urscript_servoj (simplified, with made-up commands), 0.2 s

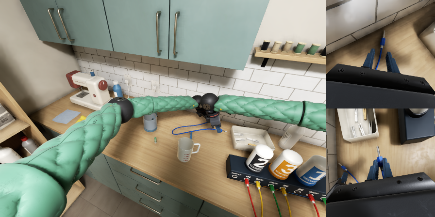R joints 81 43 -98 104 -111 101 158, 749 -256 156, -3 -43 -90, -100 8 -1, 13. L joints 74 4 -97 58 -98 42 -4, 960 -233 61, 28 -46 -84, -86 -52 0, 32. Torso joints 893. Base. Head 6 38. Camera 155 6 755, 78 8 -62, 10 -99 0
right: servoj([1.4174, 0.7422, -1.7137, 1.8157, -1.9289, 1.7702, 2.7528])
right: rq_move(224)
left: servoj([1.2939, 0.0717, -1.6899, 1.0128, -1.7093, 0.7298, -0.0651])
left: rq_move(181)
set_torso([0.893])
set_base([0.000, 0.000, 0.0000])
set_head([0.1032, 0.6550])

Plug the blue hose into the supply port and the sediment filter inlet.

right: rq_move(254)
left: servoj([1.2693, -0.0102, -1.6753, 0.8821, -1.6788, 0.7288, -0.1374])
set_base([0.000, 0.000, 0.0003])
set_head([0.1012, 0.6550])
